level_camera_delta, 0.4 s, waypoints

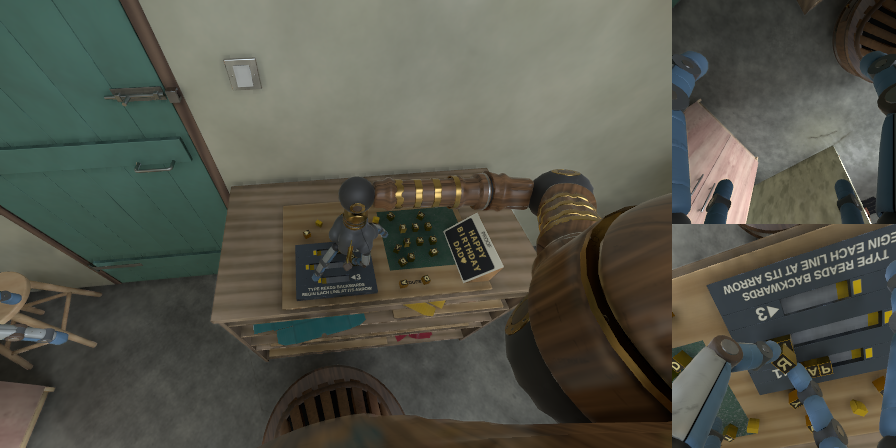R 50 756 409, 1 100 0, -57 1 82, 18, tips 0 -19 179, 130 0 170, 0 19 179, -129 0 170. L -624 547 92, 0 100 0, 96 0 28, 195, tips 0 110 179, 110 0 179, 0 -110 179, -110 0 179. Base. Head -16 55. Camera 847, 0 82 57, 100 0 0

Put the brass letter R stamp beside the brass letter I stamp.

R476511504500459501485t500505498i500500499m500494497r500500500 L500500500500500500500 B500500500 E501500
